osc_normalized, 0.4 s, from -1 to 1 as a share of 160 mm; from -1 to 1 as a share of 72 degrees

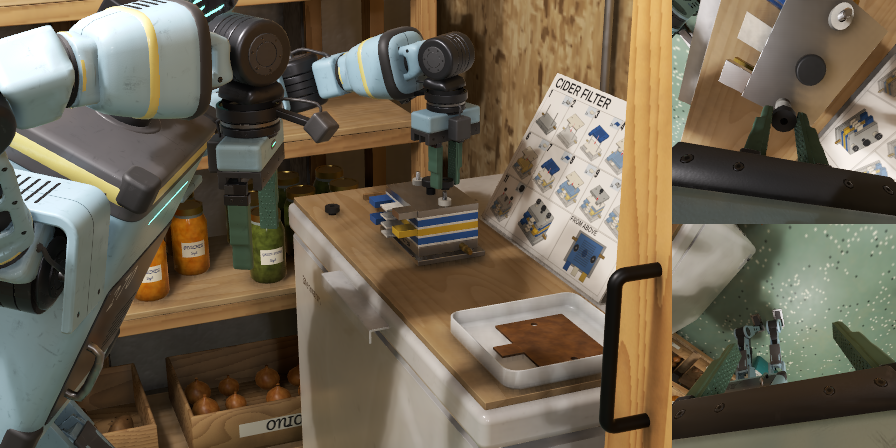R 354 -247 302, 0 0 -100, 0 -100 0, 110. L 508 421 150, -1 0 -100, 70 71 0, 27. Base. Camera 648 -1357 748, -17 92 -35, 98 17 -3

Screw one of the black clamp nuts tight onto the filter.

[0.000, 0.000, 0.000, 0.000, 0.000, 0.000, -1.00, -0.009, -0.001, -0.023, 0.000, 0.000, 0.000, 1.00, 0.000, 0.000, 0.000]
